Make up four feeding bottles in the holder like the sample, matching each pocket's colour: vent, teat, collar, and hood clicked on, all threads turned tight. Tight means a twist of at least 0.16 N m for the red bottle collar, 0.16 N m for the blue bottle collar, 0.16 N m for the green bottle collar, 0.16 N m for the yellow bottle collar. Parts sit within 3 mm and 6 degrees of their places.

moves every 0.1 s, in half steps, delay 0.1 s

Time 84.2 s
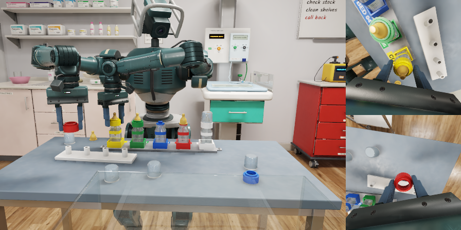C513 R419551438500600500405500469044e375497499 L440560491500600500450500414054e514493482

L502500500500384500500e494476507
L500500500500384500500
L500500500500386500500
L500500500500384500500
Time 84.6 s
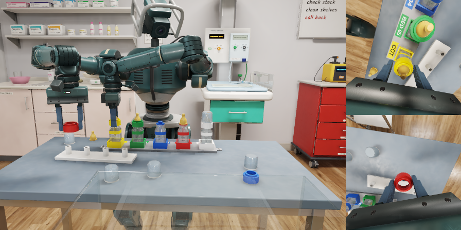C513 R419551438500600500405500469044e375497499 L440560491500600500534500406054e513488483

L500500500500384498500
L500500500500406498500
L500500500500442500500
L500500500498474500483
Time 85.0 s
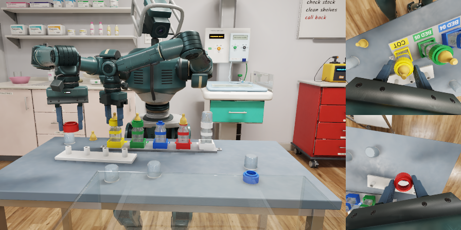C513 R419551438500600500405500469044e375497499 L440560491500600500585500448054e512485484

L500500500498492500500
L500500500500498500500
hold
hold
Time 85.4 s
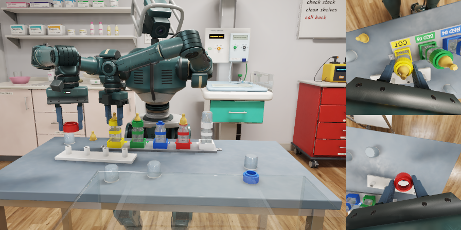C513 R420551438500600500405500469044e375497499 L440560491500600500587500451044e512484485

hold
L500500500500528500490
L500500500500574500500
L500500502500606500500
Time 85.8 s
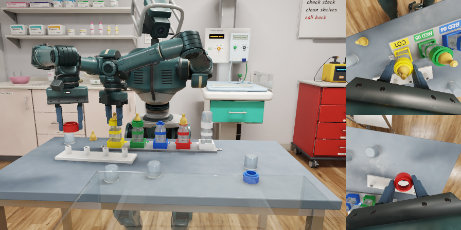C513 R419551438500600500405500469044e375497499 L440560491500600500572500430044e513486484

L500500500500616500500
L500500500502618500500
L500500500502618500500
L500500500500618500500e501514496
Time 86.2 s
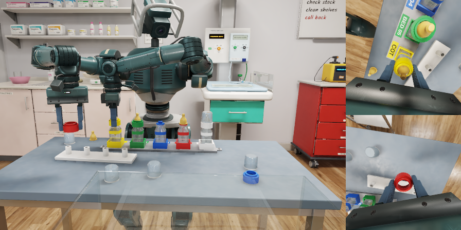C513 R420551438500600500405500469044e375497499 L440560491500600500492500400044e514491482

L500500500500618500500
L500500500500618500500
L500500500500618500500
L500500498500618502500
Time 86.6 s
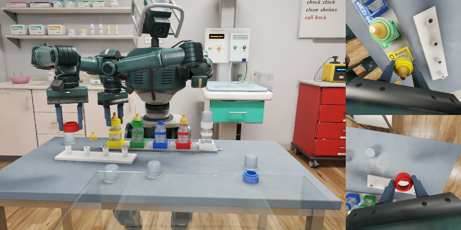C513 R420551438500600500405500469044e375497499 L440560491500600500418500443044e514494481

L500500498500618502500
L498500498500618500500
L498500500500618500500
L498500500500620502500
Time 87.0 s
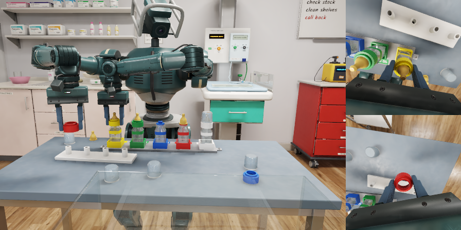C513 R420551438500600500405500469044e375497499 L441560491501600500404501528044e514498481

L498500500500620502500
L498500500500618502500
L498500500500618502500
L498500500500592502500
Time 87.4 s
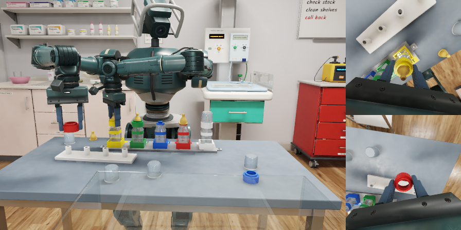C513 R420551438500600500405500469044e375497499 L441560491500600500462500593044e515501480

L498500500500544502500
hold
hold
L498500502500500500510
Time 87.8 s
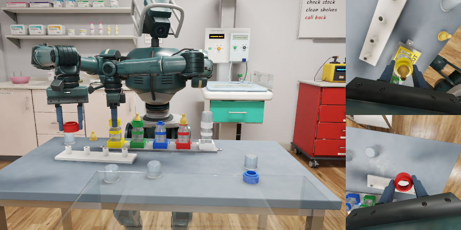C513 R420551438500600500405500469044e375497499 L441560491500600500481500598044e515501480

hold
hold
hold
L500500500500492502500
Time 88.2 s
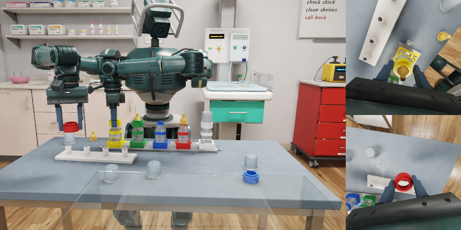C513 R419551438500600500405500469044e375497499 L440560491500600500481500598054e514501480

L500500500500454500500e502492500
L500500500500412500500
L500500500500394500500
L500500500500392500500
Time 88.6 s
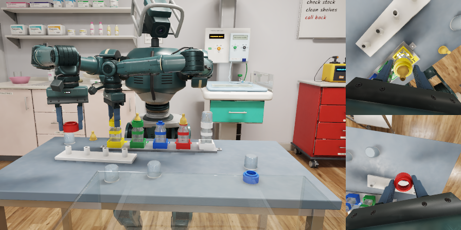C513 R419551438500600500405500469044e375496498 L440560491500600500433500574054e515499480

L500500500500390500500
L500500500500390500500e495486503
L500500500500392500500
L500500500500392500500
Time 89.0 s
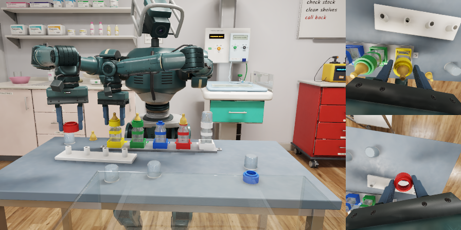C513 R419551438500600500405500469044e375497499 L440560491500600500400500501054e514497481

L500500500500392500500
L500500500500392500500
L500500500500390500500e499480504
L500500500500392500500
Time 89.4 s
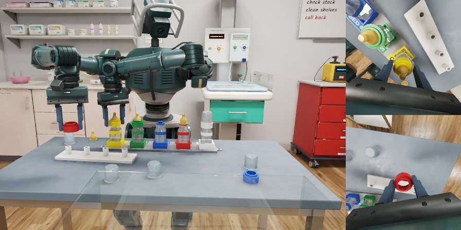C513 R419551438500600500405500469044e375496499 L440561491500600500431500428054e514494481

L500500500500392500500
L500500500500392498500
L500500500500392498500
L500500500498390500500
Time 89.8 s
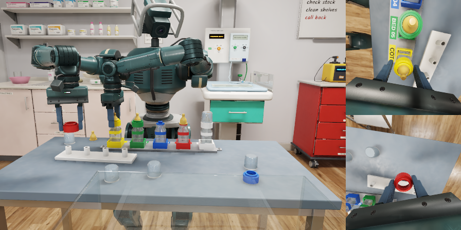C513 R419551438500600500405500469044e375496498 L440561491500600500506500400054e513490482

L502500500498390500500
L500500500500398500500
L500500500500428500500
L500500500500460500483
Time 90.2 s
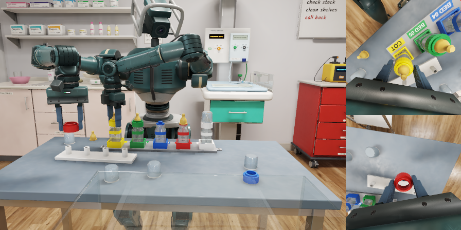C513 R419551438500600500405500469044e375496499 L440561491500600500569500428054e513487483

L500500500500484500500
hold
hold
L500500500500508500500
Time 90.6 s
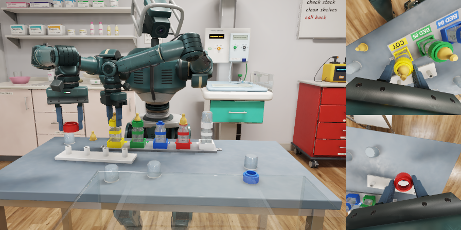C513 R420551438500600500405500469044e375496499 L440561491500600500575500433044e513487484

L500500500500548500500e500502500
L500500500500590500490
L500500500500610500500
L500500500500614500500
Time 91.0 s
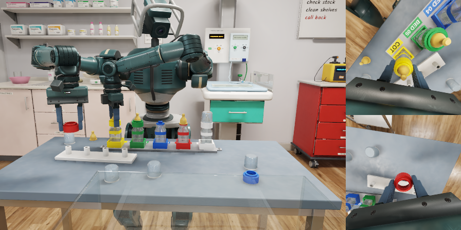C513 R419551438500600500405500469044e375497499 L440561491500600500528500404044e513489483

L500500500502614500500
L500500500502614500500
L500500500500612502500
L500500500500612502500
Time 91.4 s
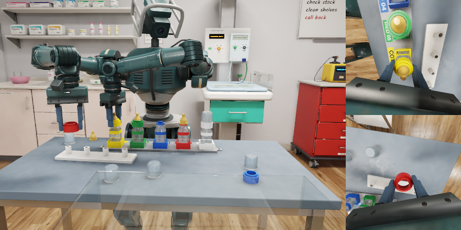C513 R419551438500600500405500469044e375497499 L441561491500600500446500416044e514493482

L498500500500614500500
L498500500502614500500
L498502500502614500500
L498502500500614502500
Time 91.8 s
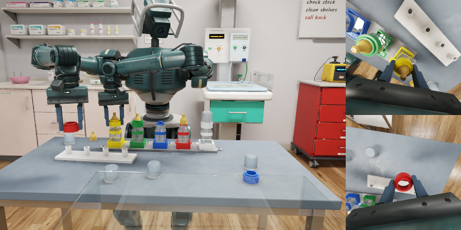C513 R420551438500600500405500469044e375497498 L441561491501600500401501486044e514497481

L498500500500612502500
L498500500502614502500e502504498
L498500500502614502500
L498500500500610502500
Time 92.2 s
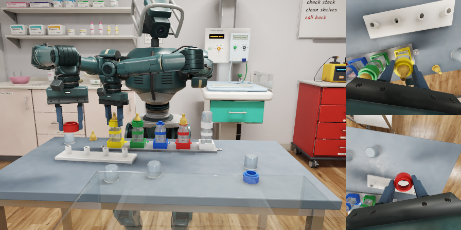C513 R420551438500600500405500469044e375496498 L441561491501600500424500565044e514499480

L498500500500596502500
L500500502500576500500
L502500502500558500500
L500500500500544500500
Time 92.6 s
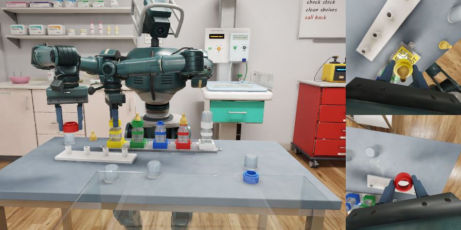C513 R420551438500600500405500469044e375496498 L440561491500600500470500595044e515500480

L500500500500526500500
hold
hold
hold
L502500500500506500514
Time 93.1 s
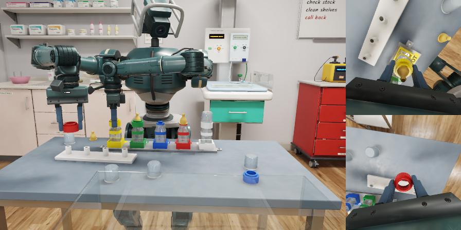C513 R419551438500600500405500469044e375496499 L440561491500600500478500598044e515501480

hold
L500500500
hold
L500486500
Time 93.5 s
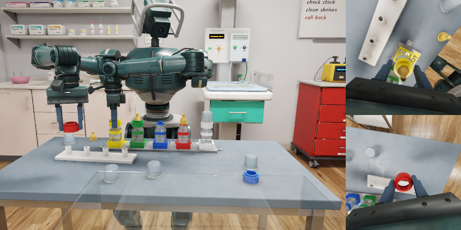C513 R419551438500600500405500469044e375496499 L440561491500600500480500598058e515501480

L500460500
L502426498500492500500
L509394496500480500500
L538408485500470500497
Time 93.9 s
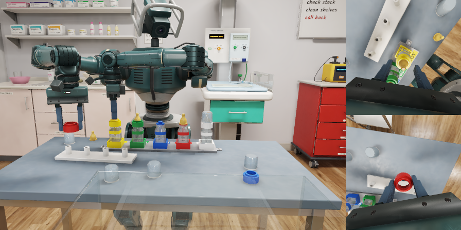C513 R419551438500600500405500469044e375496498 L441546491499600500474500597058e516493481

L582458468500466498500
L613502456500468498500
L620520453500468500500
R515498507500496500500 L619526455500466500500e621510506
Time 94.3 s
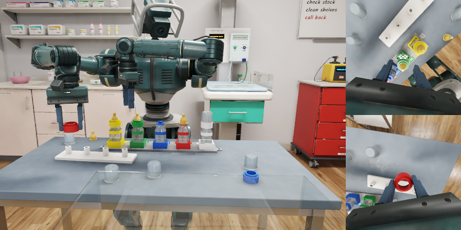C513 R420551438500600500405500469044e375496498 L463542482499600499451500587055e538492479

R538494522500490500500e509488496 L619528455500468498500
R568488538500486500500 L621526455500468498500
R596482552500484500500 L622528453500468500500
R612482561500484500500 L620530453500468500500
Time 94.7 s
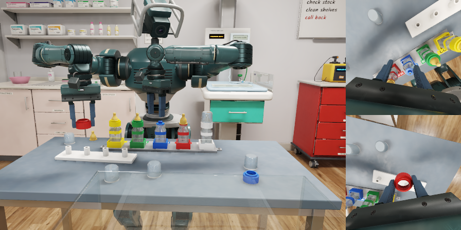C513 R433548446500600500408500460044e378494497 L489548473499600499431500572055e564495485

R617480567502484498500 L620530453500466498500
R614480564502484498500 L619528455500468498500
R612482563500484500500e564478476 L617530454500468498500
R614482564500484500500e574474478 L619530455500468500500
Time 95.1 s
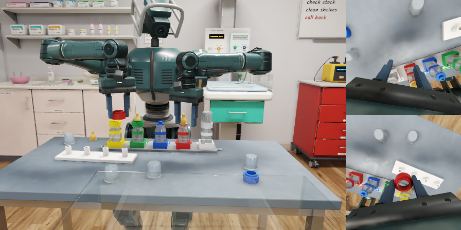C513 R458544460500600500414500449044e391490492 L516555462500600500415500553055e583501496

R614482564500484498500 L619528455500468500500
R618480565500484498500 L620530453500468498500e547510548
R616482564500484500500 L618528452500468498500
R614482564500484500500 L615528454498468500500
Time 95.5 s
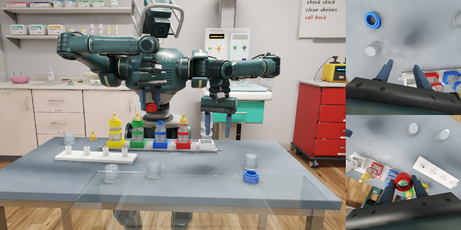C513 R484540475499600500421499439044e410485488 L542561452500600500405499530055e594504507

R614482564500484498500 L613532457498468500500
R603502557500482498500 L593532466500470498500
R579542544500482500500 L558530477500476498500
R548562526500486498500e547522499 L527522487500486498500
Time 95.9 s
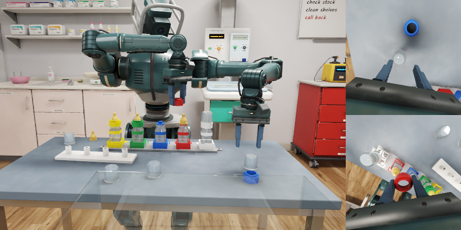C513 R505542487499600500429499429044e431486488 L562568445500600500400500509055e597507511

R518558510500490498500e519524496
R504538503500494498500e503520495 L500502500498500500500
R498518500
L500500500
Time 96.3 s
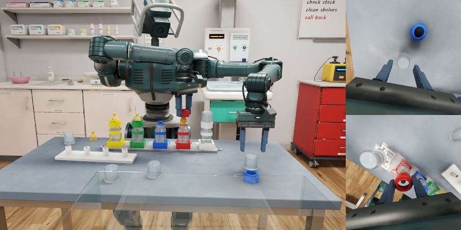C513 R508551488500600500433500426044e433490487 L563569444500600500400500507055e597508511

hold
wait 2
R502508502
R501518504
R501526504
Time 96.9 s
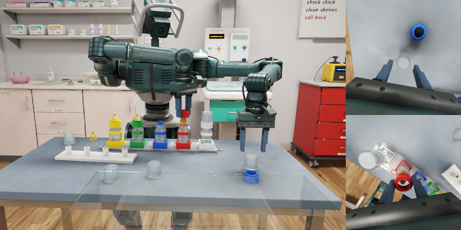C513 R508552488500600500433500426044e433491487 L563569444500600500400500507055e597508511

R500530500
R500524500
R500516500
R500508500
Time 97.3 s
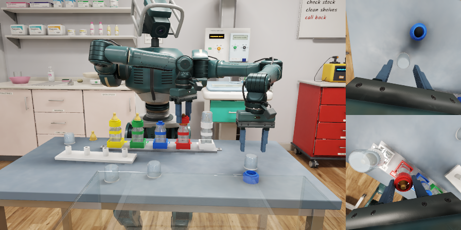C513 R508557489500600500433500426044e433493487 L563569444500600500400500507055e597508511

hold
hold
R500506500500452500500 L499518504
R500512500500422502500 L499536506
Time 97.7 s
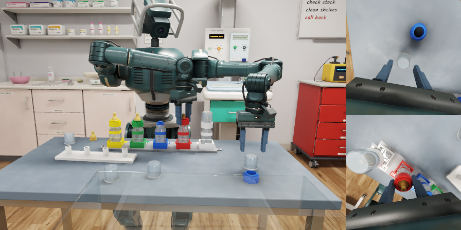C513 R508558489500600500436500423044e433494486 L563569444500600500400500507055e597508511

R500510498500484500500 L499546506
R500510500500566500500 L500544502
R500510500502608500500 L500532500
R502506500502616500500e505482505 L500518498500500500483
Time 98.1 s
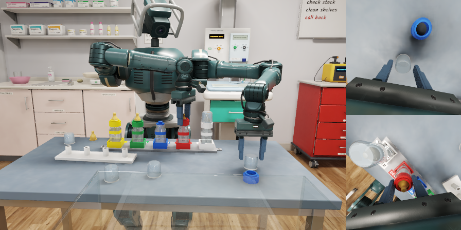C513 R508560489500600500431500428044e434494486 L563579445500600500400500507055e597511511

R500504500500616500500
R500504500500616498500
R502504500500616498500
R502504500500614500500
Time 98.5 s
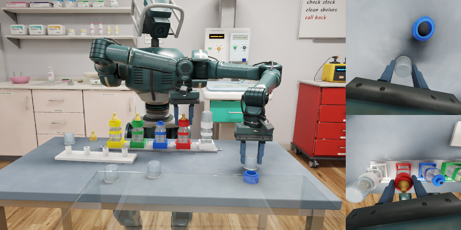C513 R508560488500600500400500505044e434490488 L563580445500600500400500507042e597511511

R502504500500616498500 L500500500500500500494
R502504500500616498500e505478507
R502504500500616498500
R502504500500616498500 L500496502
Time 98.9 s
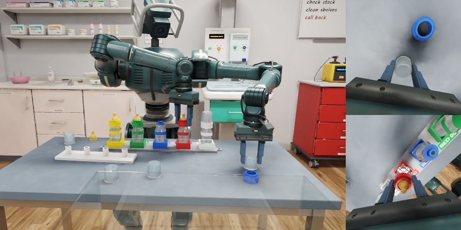C513 R508560489499600500439500579044e436486489 L562580445500600500400500507042e597511511

R502504498500616498500 L497478505
R502504498500616498500e510472512 L492454509
R502504498500616498500 L483424515
R502504498498616498500 L477402522e506464511
